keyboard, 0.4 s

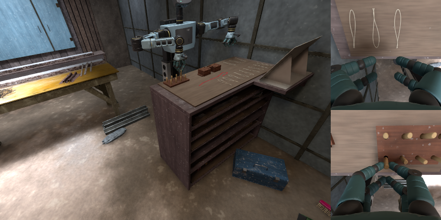R 80 440 1195, 0 100 0, -83 0 -56, 6, tips 19 -10 131, 19 12 131, -19 6 130, -19 -5 130. L 577 378 1521, 0 100 0, -84 0 -55, 34, tips 19 25 109, 19 -25 110, -19 -25 110, -19 25 110. Base. Camera 1403, -5 57 82, 100 8 0

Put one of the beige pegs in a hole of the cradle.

R> d57 r32 s5 x6
